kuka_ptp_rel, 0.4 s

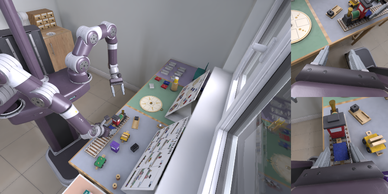R joints -35 37 80 36 -95 -42 -142, 333 182 32, -15 70 -70, 98 21 0, 62. L joints 99 38 41 102 57 42 -2, 153 410 75, 62 -29 -73, -43 -90 0, 64. Torso joints 718. Base. Camera 848 -166 891, -44 59 -68, 74 67 9

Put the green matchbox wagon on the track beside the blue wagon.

R: PTP_REL {A1 0.64, A2 -7.03, A3 0.78, A4 4.72, A5 -2.20, A6 -0.46, A7 2.21}
